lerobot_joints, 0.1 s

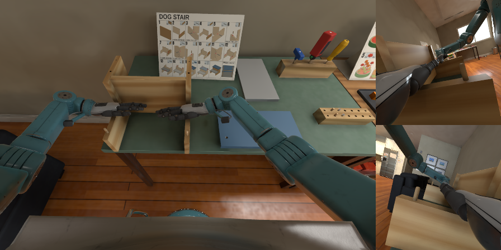R joints 47 6 -39 52 96 -74 -60, 460 39 854, -39 47 -79, 22 88 41, 29, tips 56 104 74, 26 141 100, 4 153 102. L joints 43 33 -24 47 108 -91 -74, 474 252 854, -27 -55 -79, -41 81 -42, 29, tips 56 -104 74, 27 -143 97, 4 -153 102. Torso joints 326. Base. Camera 132 1 1370, 56 1 -83, 2 -100 0
{"right_j1.pos": 47.4, "right_j2.pos": 5.8, "right_j3.pos": -39.4, "right_j4.pos": 52.2, "right_j5.pos": 96.5, "right_j6.pos": -74.1, "right_j7.pos": -60.3, "right_grip.pos": 30, "right_thumb_x.pos": 55.6, "right_thumb_y.pos": 103.7, "right_thumb_z.pos": 74.1, "right_index_x.pos": 26.4, "right_index_y.pos": 141.2, "right_index_z.pos": 99.9, "right_middle_x.pos": 4.3, "right_middle_y.pos": 153.3, "right_middle_z.pos": 102.1, "left_j1.pos": 42.8, "left_j2.pos": 33.2, "left_j3.pos": -24.4, "left_j4.pos": 47.3, "left_j5.pos": 108.3, "left_j6.pos": -90.6, "left_j7.pos": -73.5, "left_grip.pos": 31, "left_thumb_x.pos": 55.8, "left_thumb_y.pos": -104.0, "left_thumb_z.pos": 74.3, "left_index_x.pos": 26.9, "left_index_y.pos": -143.4, "left_index_z.pos": 97.2, "left_middle_x.pos": 4.0, "left_middle_y.pos": -153.3, "left_middle_z.pos": 101.7, "t1.pos": 326.0, "forward.pos": 0.0, "left.pos": 0.0, "turn_left.pos": 0.0}

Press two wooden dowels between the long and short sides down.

{"right_j1.pos": 46.8, "right_j2.pos": 5.1, "right_j3.pos": -38.9, "right_j4.pos": 49.3, "right_j5.pos": 96.8, "right_j6.pos": -73.9, "right_j7.pos": -63.2, "right_grip.pos": 30, "right_thumb_x.pos": 56.0, "right_thumb_y.pos": 103.7, "right_thumb_z.pos": 74.3, "right_index_x.pos": 26.5, "right_index_y.pos": 143.8, "right_index_z.pos": 97.0, "right_middle_x.pos": 4.3, "right_middle_y.pos": 153.3, "right_middle_z.pos": 102.1, "left_j1.pos": 43.1, "left_j2.pos": 32.1, "left_j3.pos": -24.6, "left_j4.pos": 43.7, "left_j5.pos": 108.0, "left_j6.pos": -91.1, "left_j7.pos": -75.9, "left_grip.pos": 31, "left_thumb_x.pos": 55.7, "left_thumb_y.pos": -104.2, "left_thumb_z.pos": 74.4, "left_index_x.pos": 27.0, "left_index_y.pos": -143.5, "left_index_z.pos": 97.0, "left_middle_x.pos": 4.0, "left_middle_y.pos": -153.3, "left_middle_z.pos": 101.6, "t1.pos": 325.2, "forward.pos": 0.0, "left.pos": 0.0, "turn_left.pos": 0.0}
